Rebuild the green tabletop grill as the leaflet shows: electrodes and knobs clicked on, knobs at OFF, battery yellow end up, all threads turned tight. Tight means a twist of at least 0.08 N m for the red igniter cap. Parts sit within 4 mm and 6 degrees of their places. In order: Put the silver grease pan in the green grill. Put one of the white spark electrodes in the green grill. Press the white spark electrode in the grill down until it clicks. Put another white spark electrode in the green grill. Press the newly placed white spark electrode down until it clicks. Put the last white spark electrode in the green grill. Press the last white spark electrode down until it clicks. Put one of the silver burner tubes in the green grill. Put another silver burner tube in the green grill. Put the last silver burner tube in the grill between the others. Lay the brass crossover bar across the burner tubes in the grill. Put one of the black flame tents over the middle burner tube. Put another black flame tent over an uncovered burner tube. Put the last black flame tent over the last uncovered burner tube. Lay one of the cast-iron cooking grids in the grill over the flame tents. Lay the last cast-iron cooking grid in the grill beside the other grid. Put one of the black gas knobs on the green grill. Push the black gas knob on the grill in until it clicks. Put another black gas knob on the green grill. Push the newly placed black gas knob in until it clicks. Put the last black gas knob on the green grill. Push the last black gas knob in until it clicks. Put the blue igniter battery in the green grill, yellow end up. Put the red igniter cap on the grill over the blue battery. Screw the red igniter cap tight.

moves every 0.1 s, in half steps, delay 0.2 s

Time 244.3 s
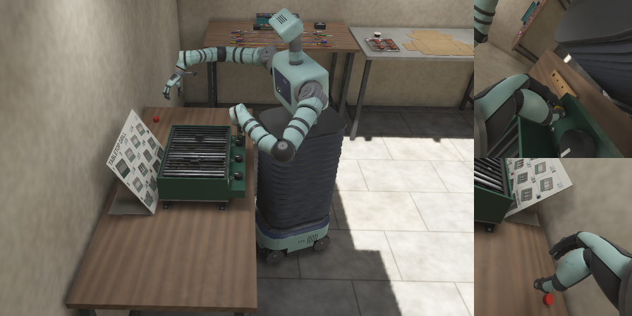C536 R421742713500600500422500437049t513508605i518570605m503570605e482713786 L507765657498600501498501400005t513471605i517454605m503453606e550733578

Rt500485499i496513498m501476464
hold
hold
Rm501499495
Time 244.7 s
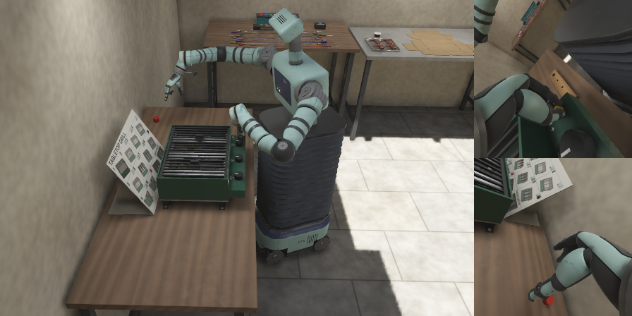C536 R421742713500600500422500437058t513492604i514588604m504538571e482713786 L507765657498600501498501400005t513472605i517454605m503453606e550733578

Rm501500496
R494508507500506500500t500509501i500495501 Lt499494498i500503499m500504498
R480526518500514500500t500515501i500489501 L502498500500498500500t501500500i500501500m500501500
R465546529500524500500t500515501i500489501 Lt500501500i500499500m500499500
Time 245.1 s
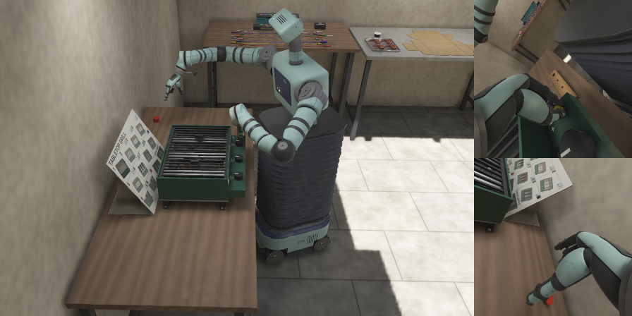C536 R421742713500600500422500438060t513490603i513589604m505536563e482713786 L507765657498600501498501400005t513472605i517454605m503453606e550733578

R452562538500532500500t500512500i500488500 Lt500501500i500498500m500498500
R445570545500536502500t500501500i500498500 L502486498t500502500i500497500m500497500
R442574546502538502500t500505500i500493500m500500498 L502466498t500502500i500497500m500496500
R442572546502538502500i500497500m499500500 L503458488t499507499i500490499m501490499
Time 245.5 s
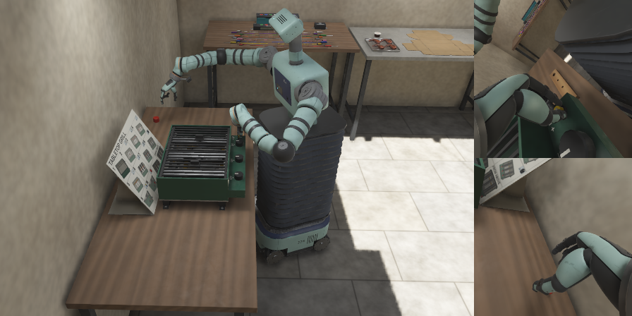C536 R412754720501600500411500454036t513506605i513575605m506536562e482717786 L507765657498600501499501400009t514474605i518453606m503452606e550733578

R442574546500538502500t500504500i500495500 L506464466500496500500i500490499
R445572545502536502500t500503500i500496500m500500501 L508476438500490500500t499504500i500492500
R448568541502536502500i500495500 L510488412500486500500t500501500e570482463
R455556535502530502500t499500500i500498500 L511496396500484500500e582482463
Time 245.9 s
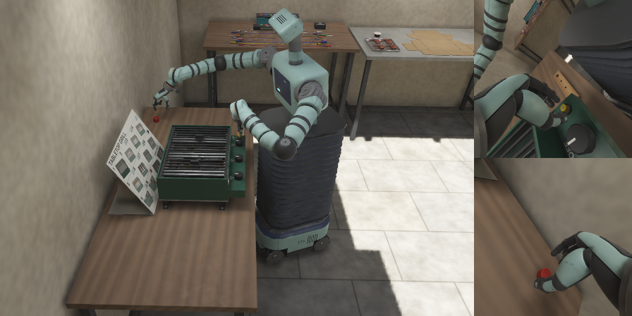C536 R399771730501600499402501481031t513510605i513570605m505536562e482724781 L508757652497600501501501400024t513480604i518444605m503443605e551727575

R467540527502522502500t500502500i500497500 L513498390500484500500e586474466
R481524518502514502500t500501500i500501500 L516498391500484498500e584470472
L518498393498484498500
R502498502500502500500i500501500 L522500394498484500500
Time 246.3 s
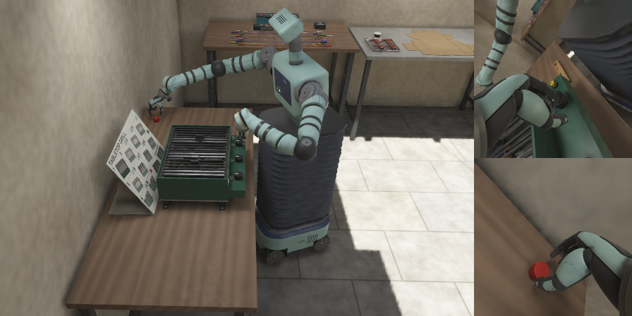C536 R390782737500600500400500500028t513511605i513567605m505536562e479728771 L510756630497600501513502401026t513480605i518442605m504441605e569722567

L526502395498482500500
L530502396498482498500
L534502397498482498500
L537504398498482500500
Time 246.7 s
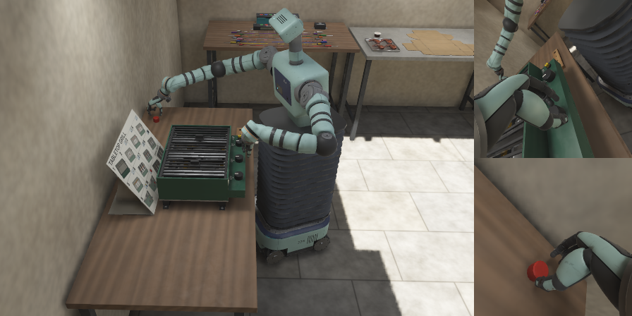C536 R389783738501600500400501502028t513511605i513568605m505536562e479729770 L515757606498600501526501403026t513480605i518442605m504441605e587713563

L543506401498484500500
L549506402498484498500
L553506403500482498500
L556506406500482500500e533480509
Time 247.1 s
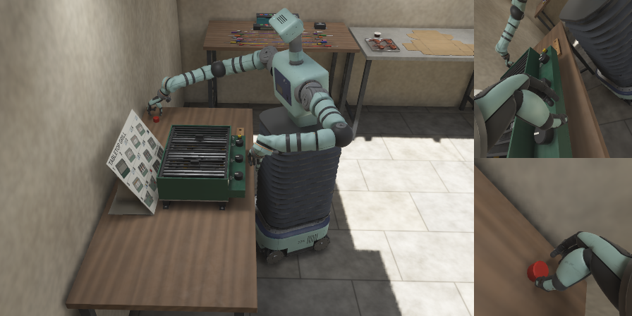C536 R389783738500600500400500502028t513511605i513568605m505536562e479729770 L523758584498600500538501407026t513480605i518442605m504441605e600703564

L560506409498484500500e541514509
L563506412498484498500e539542507
L565506410498482498500e539556511
L567506413498482498500e535558510
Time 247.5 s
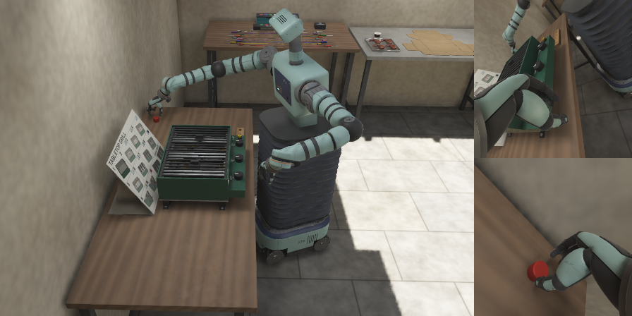C536 R389783738500600500400500502028t513511605i513568605m505536562e479729770 L535760563498600501549501413026t513480605i518442605m504441605e609698566

R502498500 L565508420498484498500e523556509
L556506433498486498500e509538504
L542504452500490498500e502518502
L527502473500494498500
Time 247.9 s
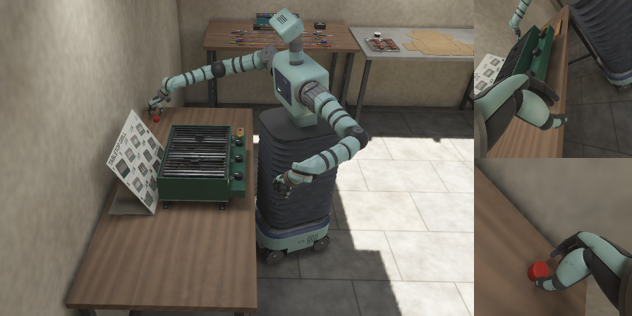C536 R389783737500600500400500502028t513511605i513568605m505536562e479729769 L548761544499600500560501420026t513480605i518442605m504441605e617710568

L512500492
L504500501
hold
hold
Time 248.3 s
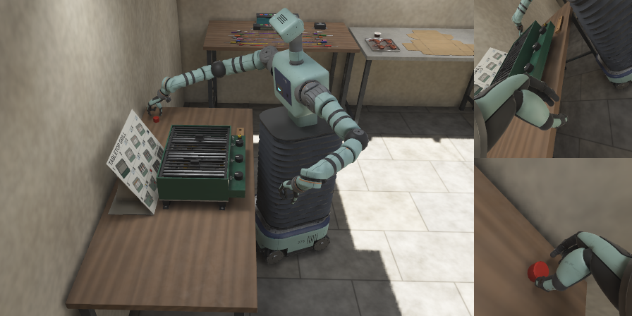C536 R389783737500600500400500502028t513511605i513568605m505536562e479728769 L553762539499600501563501422026t513480605i518442605m504441605e617712568

hold
hold
R501496504 L501496506
hold
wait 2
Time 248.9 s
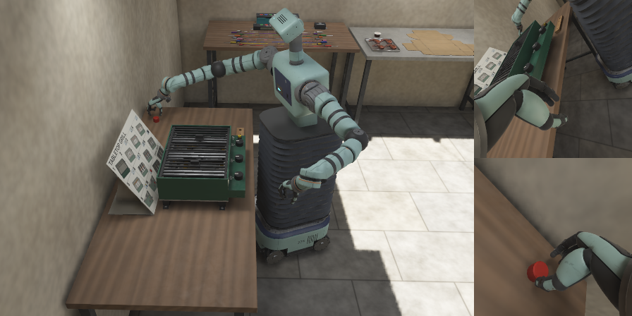C536 R389783738500600500400500502028t513511605i513568605m505536562e479728769 L553762539500600500563501422026t513480605i518442605m504441605e617712568

R503510503
R503524503
R503528505500500502500
R503524503
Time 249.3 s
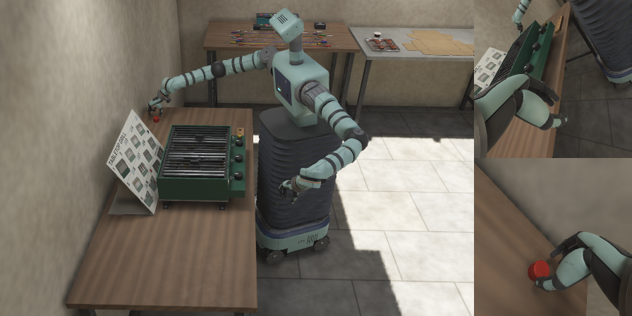C536 R389785738500600500400500502028t513511605i513568605m505536562e479729769 L553762539500600501563501422026t513480605i518442605m504441605e617712568

R503514503
hold
hold
hold
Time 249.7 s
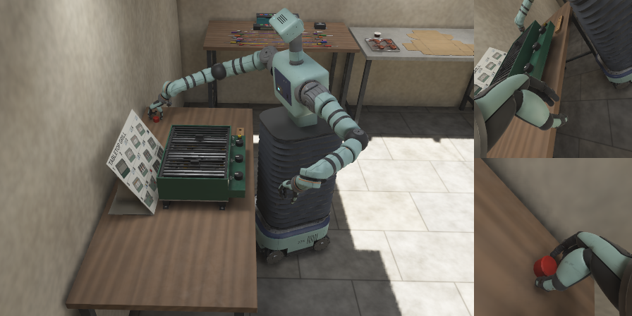C536 R389789738500600500400500502028t513511605i513568605m505536562e480731768 L552762539500600501563501422026t513480605i518442605m504441605e617712568

Rt500505500i500495500
hold
Rt500505500i500495500
Rt500505500i500495500
Rt500505500i500495500
Ri500495500
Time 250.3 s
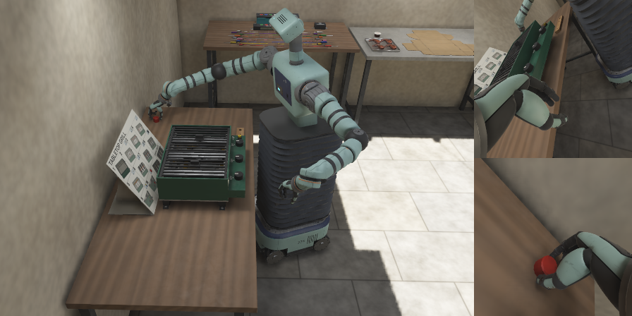C536 R389789738500600500400500502022t513515605i513564605m505536562e480731768 L552762539500600501563501422026t513480605i518442605m504441605e617712568

Rt500503499i500497499
Rt500509498i501491498m500500498
Rt501515496i502485496m500500497
Rt501516496i502485496
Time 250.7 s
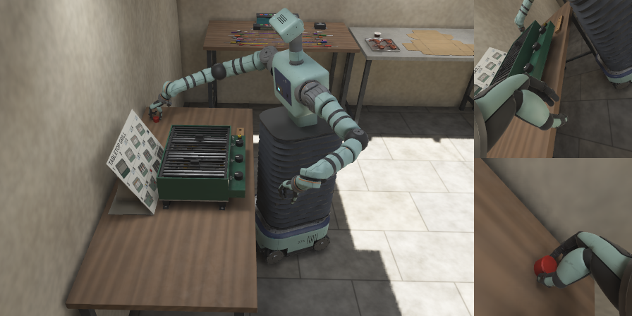C536 R389789738500600500400500502018t513518605i513561606m505536562e480731768 L552762539500600501563501422026t513480605i518442605m504441605e617712568

R502488502t501517496i502484496m500500497
R502472502t501516496m500500497
R511466496500490500500
R528474486500474500500m500500497
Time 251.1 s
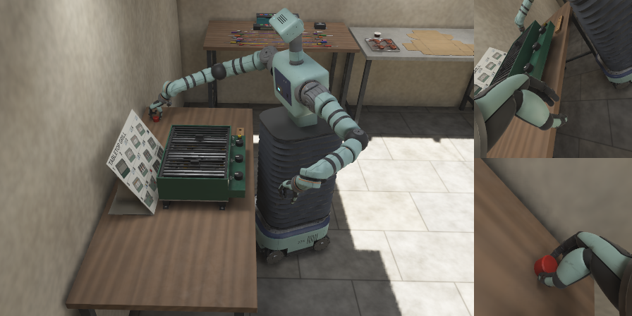C536 R389789738500600500400500502016t513519604i513559605m505536559e480731768 L552762539500600501563501422026t513480605i518442605m504441605e617712568

R540482478500460500500
R545486473498452500500
R542488477498456500500m500500498
R533490483500468500500
